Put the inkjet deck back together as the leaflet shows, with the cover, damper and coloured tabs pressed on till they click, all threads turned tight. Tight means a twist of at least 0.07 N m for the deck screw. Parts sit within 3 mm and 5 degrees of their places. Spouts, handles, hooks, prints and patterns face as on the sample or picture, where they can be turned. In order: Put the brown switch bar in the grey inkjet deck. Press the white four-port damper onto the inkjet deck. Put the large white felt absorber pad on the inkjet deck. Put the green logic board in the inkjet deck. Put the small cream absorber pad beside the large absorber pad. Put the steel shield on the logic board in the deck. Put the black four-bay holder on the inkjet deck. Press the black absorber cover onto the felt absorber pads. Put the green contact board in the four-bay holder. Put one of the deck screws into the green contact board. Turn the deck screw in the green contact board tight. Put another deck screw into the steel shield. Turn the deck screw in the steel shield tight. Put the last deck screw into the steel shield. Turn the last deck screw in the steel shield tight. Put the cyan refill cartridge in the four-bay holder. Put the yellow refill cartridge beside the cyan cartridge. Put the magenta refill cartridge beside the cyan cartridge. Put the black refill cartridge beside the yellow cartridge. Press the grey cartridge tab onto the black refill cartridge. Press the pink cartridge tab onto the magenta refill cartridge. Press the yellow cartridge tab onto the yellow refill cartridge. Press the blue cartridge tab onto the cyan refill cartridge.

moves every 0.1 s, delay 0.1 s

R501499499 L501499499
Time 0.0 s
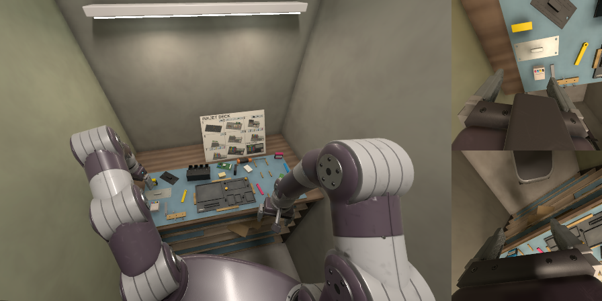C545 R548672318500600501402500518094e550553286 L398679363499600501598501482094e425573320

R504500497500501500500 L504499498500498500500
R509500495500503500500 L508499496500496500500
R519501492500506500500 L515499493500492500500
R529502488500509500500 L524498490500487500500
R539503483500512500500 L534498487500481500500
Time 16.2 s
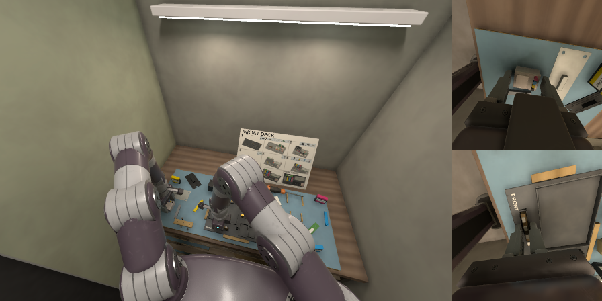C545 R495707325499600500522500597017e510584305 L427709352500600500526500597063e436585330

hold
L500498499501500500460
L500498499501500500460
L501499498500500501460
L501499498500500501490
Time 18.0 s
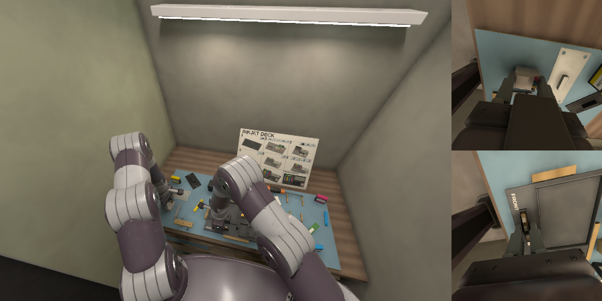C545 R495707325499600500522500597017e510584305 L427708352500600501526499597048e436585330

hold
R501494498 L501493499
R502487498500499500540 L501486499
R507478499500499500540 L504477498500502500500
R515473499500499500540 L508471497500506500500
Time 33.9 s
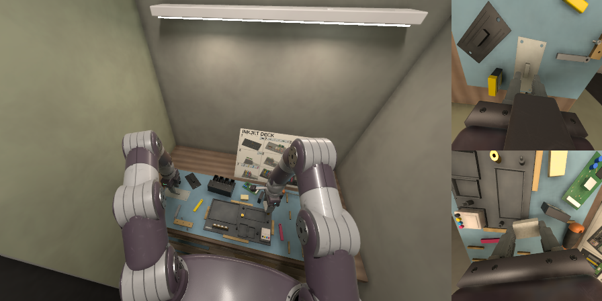C545 R551699345500600501497499600049e553578316 L432701372500600501476501403026e442586333

R457497464500511500500
R457497464500511500500
R458497465500510501500
R464501470499508501500
R472506477499507501500
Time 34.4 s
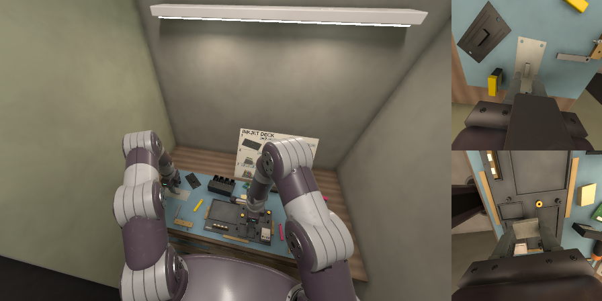C545 R528698327500600501517499599049e535573310 L432701372500600501476501403026e442586333

R483511486500505501500
R493513493
R498509497
R500504499
R500500500500500500500
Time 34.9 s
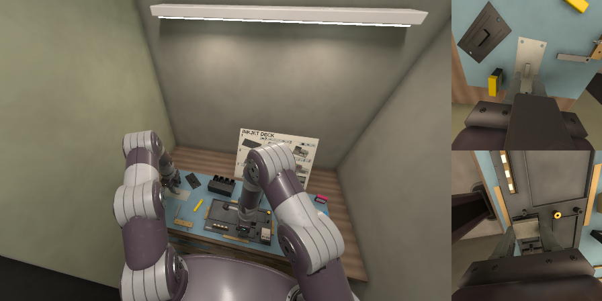C545 R521703322499600501522500598049e527577309 L432701372500600501476501403026e442586333

hold
hold
hold
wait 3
R501501498
R501502498
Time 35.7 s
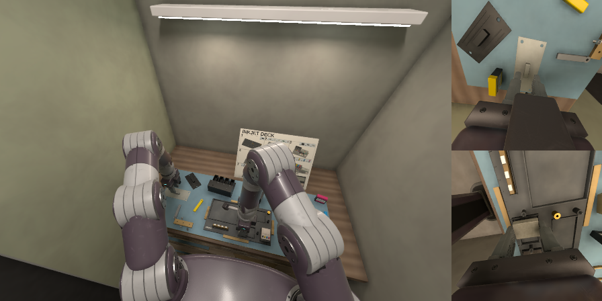C545 R521703322499600500522500597049e527577309 L432701372500600501476501403026e442586333

R501503499
R501504499
R501505499
R501505499
R501504499
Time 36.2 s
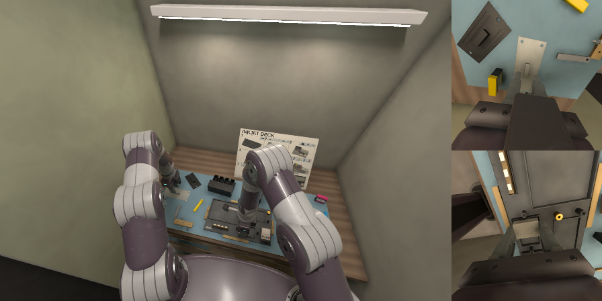C545 R521705322500600500522500597049e526579310 L432701372500600501476501403026e442586333

R501504499
R501503499
hold
hold
hold
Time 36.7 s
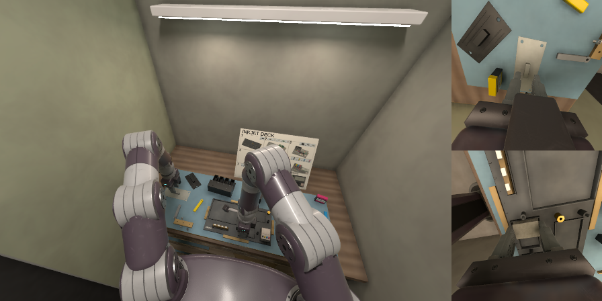C545 R521707322500600500522500597049e526581311 L432701372500600501476501403026e442586333

R501499498500500500512
hold
hold
hold
R500496499
R500491499
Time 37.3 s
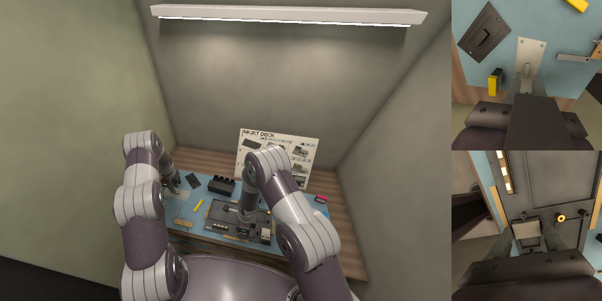C545 R521707322500600500522500597061e526581311 L432701372500600501476501403026e442586333

R502484503500501500470
R504477509500502500500
R506478520500504499500
R509487534500508498500
R512495545499511498500
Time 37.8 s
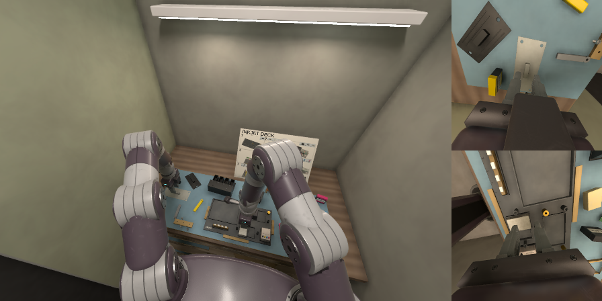C545 R523698329500600500527500596031e529574309 L432701372500600501476501403026e442586333

R514499549499512498500
R514500551500512497500
R514500551501512497500
R514499552501512497500
R514499552501512497500
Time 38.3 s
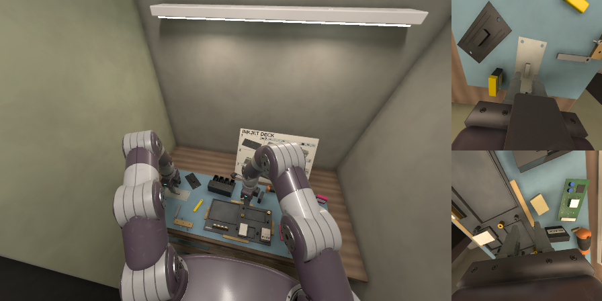C545 R530697355505600498548500588031e536582316 L432701372500600501476501403026e442586333

R513500548501511498500
R512500542501509498500
R509500532501507498500
R506500520502505499500
R503500511502503500500
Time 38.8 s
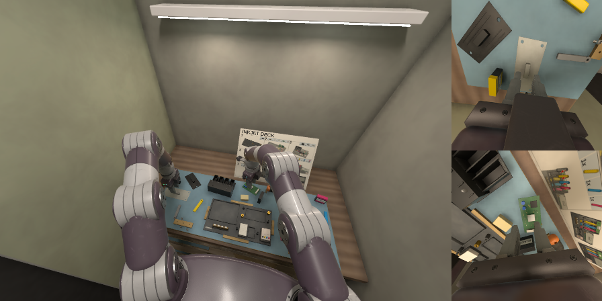C545 R536697377508600497562498578031e540598323 L432701372500600501476501403026e442586333

R501499505
hold
hold
R501500499
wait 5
R501504498
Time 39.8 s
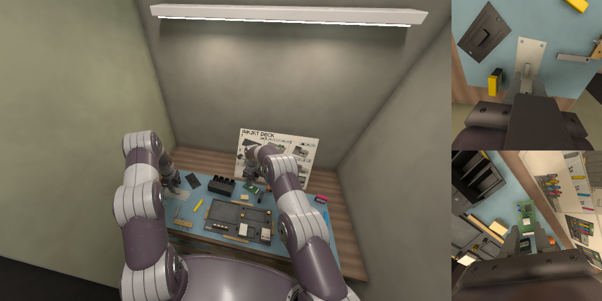C545 R536697380508600498563496577031e541601324 L432701372500600501476501403026e442586333

R501509498500501500500
R502517498
R503521498
R503519498
R502512498
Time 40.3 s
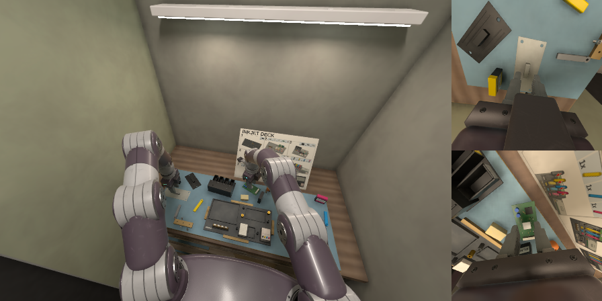C545 R537704380508600498564497577031e541606325 L432701372500600501476501403026e442586333

R501505498
hold
hold
R501499498500500500480
hold
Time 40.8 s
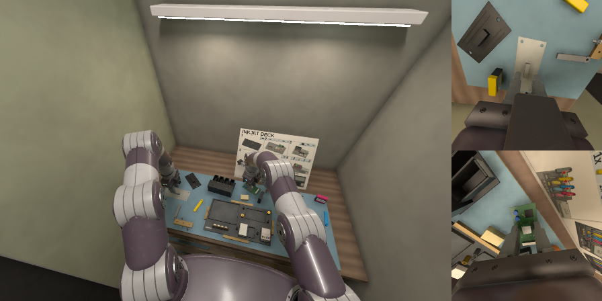C545 R537708380508600498564496577031e541609326 L432701372500600501476501403026e442586333

hold
hold
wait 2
R500493499
R500486499
R501474498500498500500
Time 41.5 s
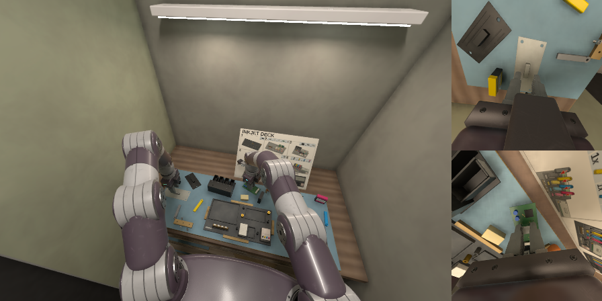C545 R537706380508600498564496577017e541608326 L432701372500600501476501403026e442586333

R501465496500495500500
R501466494499488500500
R501473491498480501500
R501485489497474501500
R501493488497471502500
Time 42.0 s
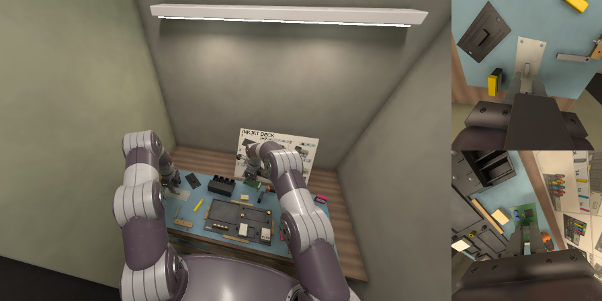C545 R537691377508600499545498589017e541594323 L432701372500600501476501403026e442586333

R501498487498469502500
R501499487498469502500
R501499486498469501500
R501499486498469501500
R501499487498469502500
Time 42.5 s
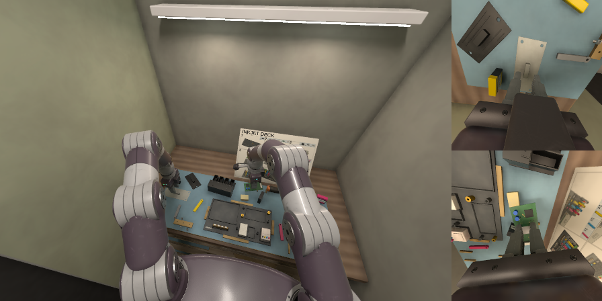C545 R537691371507600499488502599017e542588320 L432701372500600501476501403026e442586333

R501499487498469502500
R501499487498469501500
R501499487498469501500
R501499486498469501500
R501499487499468502500
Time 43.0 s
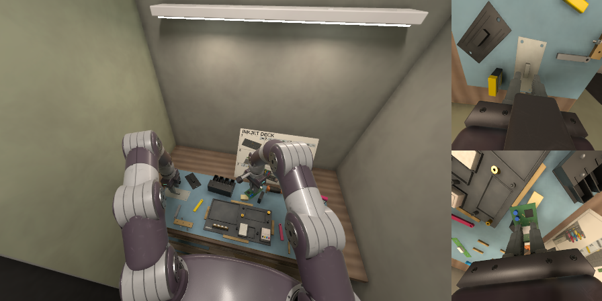C545 R537691364505600499435504576017e542583318 L432701372500600501476501403026e442586333

R501499487499468502500
R501499487498469501500
R501498487499469501500
R501499486499469501500
R501499487499468501500
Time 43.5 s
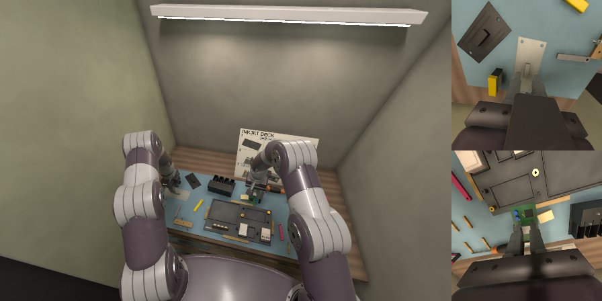C545 R537691358504600500404504527017e542579316 L432701372500600501476501403026e442586333

R501499487499468501500
R501499486499469501500
R501499486499469501500
R501499487499469501500
R501499487499468501500
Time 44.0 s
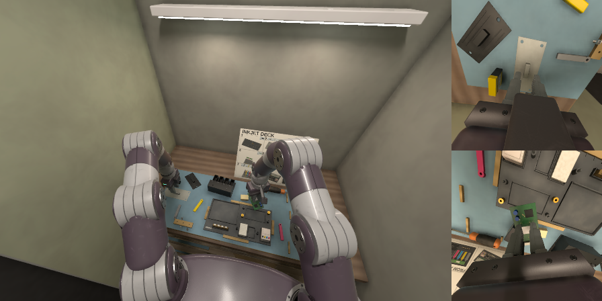C545 R538691351502600500405502468017e542575313 L432701372500600501476501403026e442586333

R501499487500468501500
R501499487500468501500
R501499486500468501500
R501500486499469501500
R501503488500470501500
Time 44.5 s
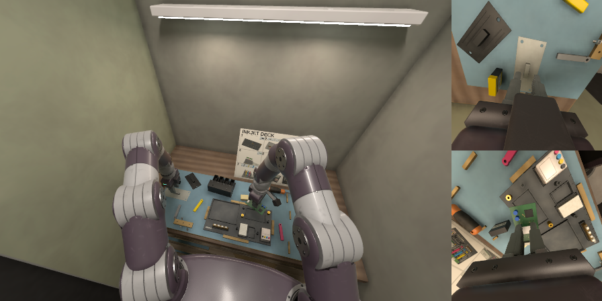C545 R538691345501600501440501420017e543573311 L432701372500600501476501403026e442586333

R501508488500472501500
R501518491500478501500
R501526493500486500500
R501524496501493500500
R501516498
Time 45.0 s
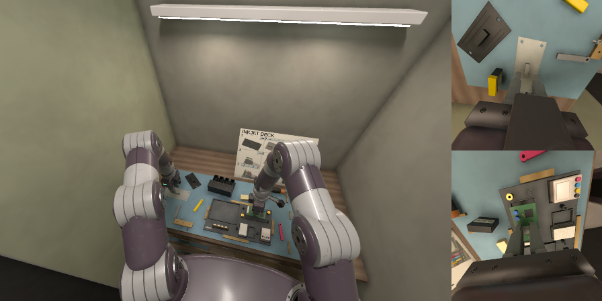C545 R538700340500600500476500403017e542577313 L432701372500600501476501403026e442586333

R501508498
R501503499500500500500
hold
hold
hold
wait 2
